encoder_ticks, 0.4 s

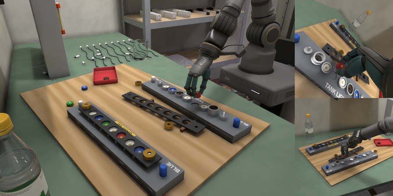R joints 8 16 31 113 -42 21 45, 505 157 92, 0 0 -100, 98 18 0, 18, tips 13 23 104, 18 53 105, 4 53 105. Torso joints 462. Base. Camera 912 654 411, -38 -80 -47, -90 44 -3
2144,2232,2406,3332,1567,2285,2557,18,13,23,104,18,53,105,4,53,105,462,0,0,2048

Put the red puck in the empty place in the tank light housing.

2140,2222,2376,3380,1541,2244,2588,3,14,37,100,17,45,103,4,49,103,462,0,0,2048
